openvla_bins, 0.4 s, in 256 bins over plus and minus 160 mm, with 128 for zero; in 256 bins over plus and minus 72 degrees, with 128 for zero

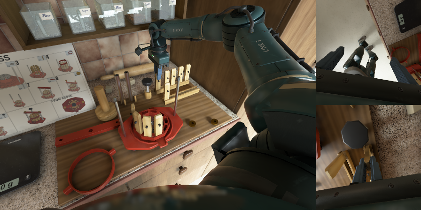R 0 -140 702, -1 70 71, -46 -64 62, 11. L -377 156 77, 0 71 70, 20 -69 70, 110. Base. Head -38 45. Camera 1410, 0 -71 -70

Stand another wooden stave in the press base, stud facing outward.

128 121 121 128 128 128 1 128 128 128 128 128 128 255 128 128 128 128 128
